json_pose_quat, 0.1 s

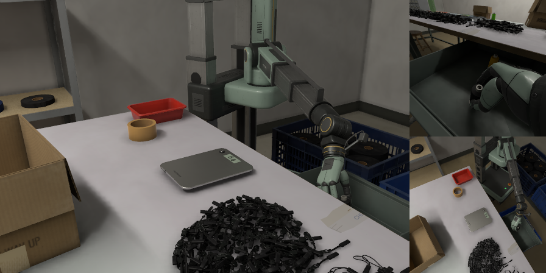R 684 -584 662, 45 -5 -89, -11 -99 0, 30, tips 15 24 124, 21 68 125, 4 71 125, -12 65 122. Camera 1013 -1543 1269, -61 70 -38, 76 65 -3
{"arm": {"position": [0.684, -0.584, 0.662], "rotation": [0.013, 0.971, -0.051, 0.234], "gripper": 0.030, "thumb": [0.015, 0.024, 0.124], "index": [0.021, 0.068, 0.125], "middle": [0.004, 0.071, 0.125], "ring": [-0.012, 0.065, 0.122]}}

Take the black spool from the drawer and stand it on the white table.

{"arm": {"position": [0.684, -0.584, 0.663], "gripper": 0.015, "thumb": [0.015, 0.032, 0.123], "index": [0.021, 0.063, 0.124], "middle": [0.004, 0.067, 0.124]}}
